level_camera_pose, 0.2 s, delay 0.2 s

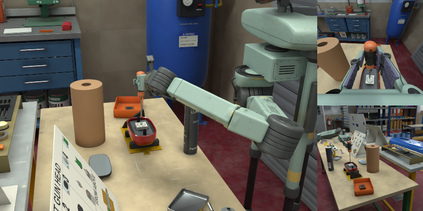R -57 433 1235, -30 31 90, 95 0 32, 30. Base. Camera 690, 0 39 92, 100 -1 0
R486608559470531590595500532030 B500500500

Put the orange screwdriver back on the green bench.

R485610548462553576590501544000
